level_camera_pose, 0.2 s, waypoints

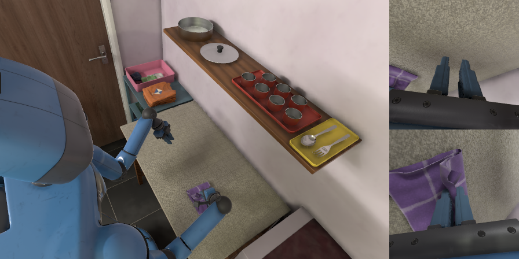R 125 1086 519, -28 77 57, -34 -64 69, 11. L -67 1016 810, 47 88 -1, 33 -16 93, 20. Base. Camera 1147, 5 75 66, 100 -7 0
R531771380472577557466436569011 L483754453547588499533484593020 B500500500

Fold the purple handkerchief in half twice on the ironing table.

R533775376469571563469429564007 B500501500
